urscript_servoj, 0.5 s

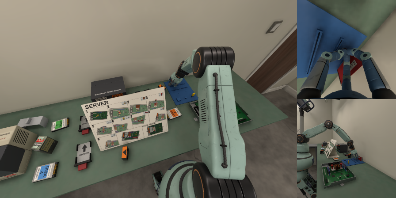R joints 19 51 79 27 23 -42, 657 -198 25, 42 1 -91, 91 1 42, 0, tips 0 -6 146, 7 5 147, -7 5 147. Torso joints 300. Base. Camera 42 189 695, 59 -17 -79, -27 -96 0
servoj([0.3372, 0.8858, 1.3799, 0.4689, 0.4003, -0.7397])
rq_move(255)
set_thumb([0.000, -0.006, 0.146])
set_index([0.007, 0.005, 0.147])
set_middle([-0.007, 0.005, 0.147])
set_torso([0.300])
set_base([0.000, 0.000, 0.0000])

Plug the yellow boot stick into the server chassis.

servoj([0.3006, 0.8737, 1.4110, 0.4526, 0.3728, -0.6959])
set_thumb([0.000, 0.001, 0.142])
set_index([-0.004, -0.002, 0.140])
set_middle([0.004, -0.002, 0.140])
set_base([0.000, 0.000, 0.0001])
